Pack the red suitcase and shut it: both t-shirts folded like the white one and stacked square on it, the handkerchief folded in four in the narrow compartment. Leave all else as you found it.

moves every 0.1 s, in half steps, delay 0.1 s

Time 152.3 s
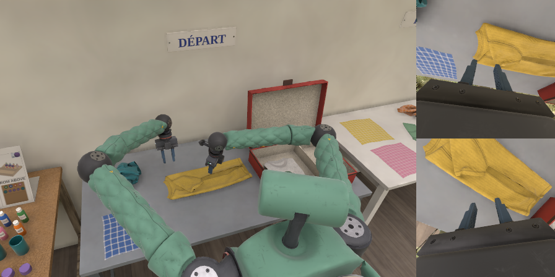C538 R510755513492598519546487588041e640700513 L454759531511594468595500532039e406676432

R431516471508534510500 L502534500498500500500
R425520472505534512500 L500534498
R418526472505534514500 L500536498
R415532476505532514500 L502536499e517528523
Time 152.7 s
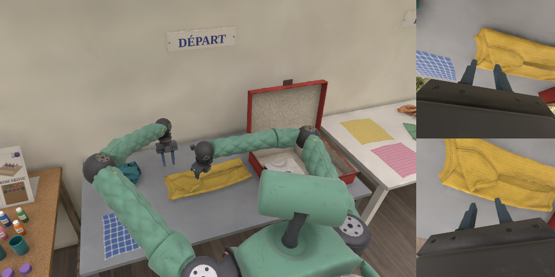C538 R491761506491596527570487570041e618705515 L453768532512593465595500532039e407682435

R413536477505532514500 L504536499
R419542478505532514500e412540491 L504534499
R424548482505534515500 L505536497
R437558487503532513500 L505536497
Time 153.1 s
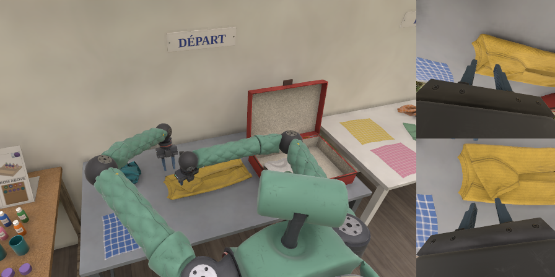C538 R475768502489594532584492553041e603711514 L453776532512593465595500532039e408684436

R452566493502528511500 L504534499
R469564499500520508500 L504528499
R485548503501512506500 L504518499
R496526501 L504508499
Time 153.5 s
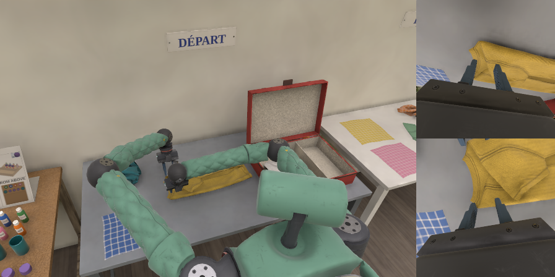C538 R464782501489593535594498535041e592721511 L454784532512593465595500532039e409689438

R500504498500502502500 L503500497
hold
hold
hold
